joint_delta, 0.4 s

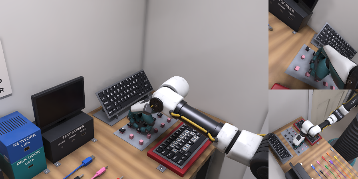R joints 20 18 82 15 -64 3, 550 -363 812, 0 0 -100, 100 -10 0, 4, tips 18 32 107, 18 59 109, 7 43 68, -10 41 60, -21 40 54. Torso joints 377. Base. Camera 202 226 1360, 47 -73 -49, -82 -56 5

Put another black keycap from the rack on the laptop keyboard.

R469516571508463521497t500503498i500496498m500501499r500501499l500501500 B500500500
